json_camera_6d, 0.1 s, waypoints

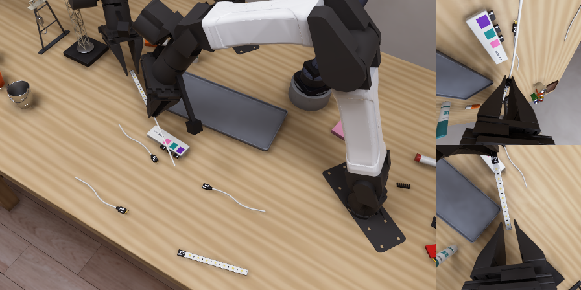R -197 -173 934, 7 86 51, -90 27 -33, 23. L -137 -68 864, -49 38 78, -83 7 -55, 11. Camera 741, 2 -58 -81
{"right": {"position": [-0.197, -0.173, 0.934], "rotation": [0.423, 0.439, -0.793, -0.904, 0.271, -0.332], "gripper": 0.023}, "left": {"position": [-0.137, -0.068, 0.864], "rotation": [0.264, 0.921, -0.286, -0.830, 0.065, -0.554], "gripper": 0.011}}

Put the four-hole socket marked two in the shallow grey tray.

{"right": {"position": [-0.197, -0.172, 0.935], "rotation": [0.423, 0.439, -0.793, -0.904, 0.272, -0.331], "gripper": 0.000}, "left": {"position": [-0.137, -0.068, 0.864], "rotation": [0.276, 0.919, -0.283, -0.828, 0.078, -0.555], "gripper": 0.001}}
